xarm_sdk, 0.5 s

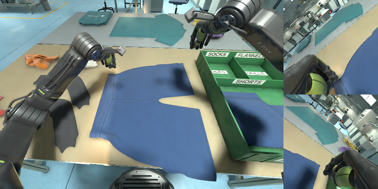R 574 -223 1019, 20 -1 -98, 98 -7 20, 0, tips 15 55 120, 26 50 124, 3 47 124, -12 51 122, -27 53 109. L 588 149 908, 16 0 -99, -98 6 -16, 0, tips 14 -48 118, 26 -52 126, 3 -48 124, -13 -51 122, -28 -53 109. Base. Head 0 50. Camera 100 0 1274, 64 0 -77, 0 -100 0
right.set_servo_cartesian([574.2, -223.0, 1019.0, 168.4, 0.1, 86.0])
right.set_gripper_position(0)
right.move_thumb(14.8, 54.9, 120.3)
right.move_index(26.2, 49.7, 123.9)
right.move_middle(3.4, 47.5, 123.8)
right.move_ring(-12.2, 50.7, 122.0)
right.move_little(-27.3, 52.5, 109.5)
left.set_servo_cartesian([588.4, 149.2, 907.7, -170.5, 0.5, -93.5])
left.set_gripper_position(0)
left.move_thumb(14.4, -48.4, 117.7)
left.move_index(25.8, -51.6, 126.1)
left.move_middle(3.4, -47.7, 124.3)
left.move_ring(-12.7, -51.0, 121.7)
left.move_little(-27.9, -53.2, 109.3)
base.move(0.0, 0.0, 0.0)
head.move(0.1, 50.0)

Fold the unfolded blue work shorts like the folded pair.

right.set_servo_cartesian([602.9, -224.7, 989.4, 170.6, 0.2, 86.9])
right.set_gripper_position(86)
right.move_thumb(8.6, 33.5, 124.3)
right.move_index(27.4, 58.9, 124.8)
right.move_middle(2.1, 57.6, 124.8)
right.move_ring(-12.2, 56.8, 122.0)
right.move_little(-26.8, 59.1, 109.4)
left.set_servo_cartesian([597.4, 147.9, 896.1, -172.0, 0.0, -91.4])
left.set_gripper_position(76)
left.move_thumb(8.1, -32.2, 120.8)
left.move_index(25.4, -59.1, 127.7)
left.move_middle(2.8, -57.7, 125.4)
left.move_ring(-12.7, -59.4, 121.6)
left.move_little(-27.5, -60.6, 109.3)
base.move(-0.1, 0.0, 0.0)
